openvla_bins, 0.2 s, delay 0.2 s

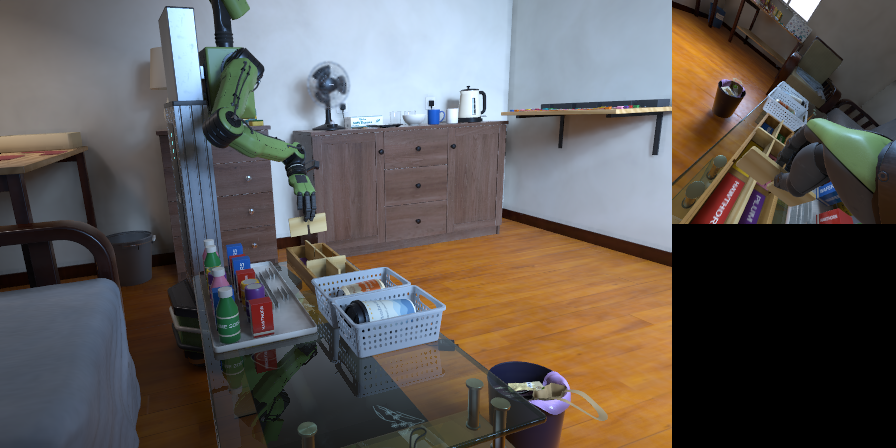R -90 -22 1436, 2 99 17, 33 15 -93, 1, tips 15 38 124, 24 55 125, 6 55 125, -10 43 56. Base. Camera 903, -4 -97 -24

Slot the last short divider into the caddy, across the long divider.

132 136 124 126 126 129 0 128 128 128 128 128 128 128 128 128 128 128 128 128 128 128
